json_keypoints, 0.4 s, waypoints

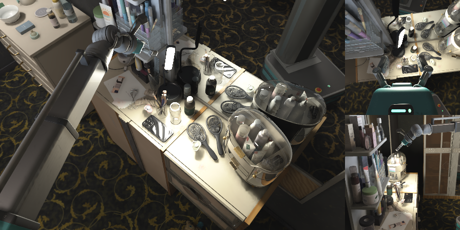R 89 975 460, 37 63 -68, 86 -51 0, 60. Camera 400 340 1125, -19 49 -85, 95 29 -4
{"arm": {"points": [45.0, 899.0, 541.6, 54.8, 994.7, 459.6, 123.7, 954.4, 459.7]}}

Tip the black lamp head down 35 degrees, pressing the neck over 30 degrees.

{"arm": {"points": [44.1, 897.9, 444.6, 54.8, 994.8, 364.0, 123.6, 954.4, 364.1]}}
